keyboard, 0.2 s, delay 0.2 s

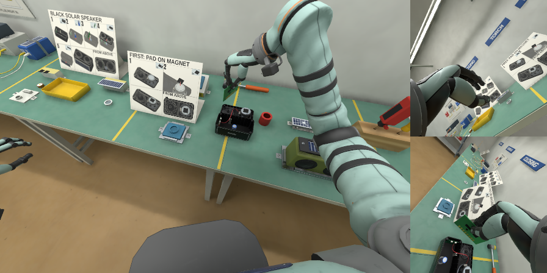R 82 273 384, -5 100 5, -78 -7 62, 0, tips 13 34 103, 17 42 105, 4 42 105. L -501 380 218, 14 57 81, -10 82 -56, 23, tips 13 -21 105, 20 -57 106, 6 -57 106. Base. Head -8 47. Camera 553, 1 81 58, 100 -2 0

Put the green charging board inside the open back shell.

L> x1 B -3 -6 -0.1
